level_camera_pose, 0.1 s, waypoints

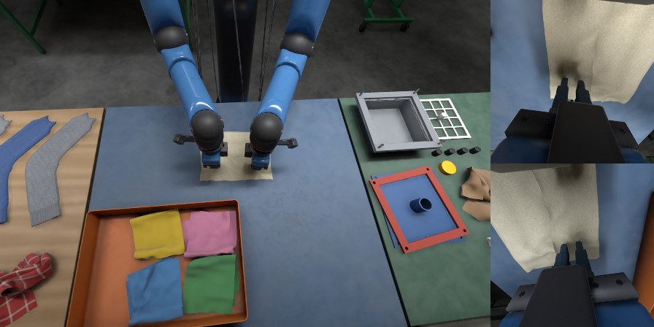R -65 672 284, 0 100 1, 4 1 -100, 16. L 78 674 283, 1 100 1, 7 -1 100, 19. Base. Camera 704, 5 92 39, 100 -6 0
R484668321500600501504501400016 L520669321501600501507499600019 B500500500

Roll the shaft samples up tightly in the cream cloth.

R484670321500600503499503400016 L519670321500600503501497600016
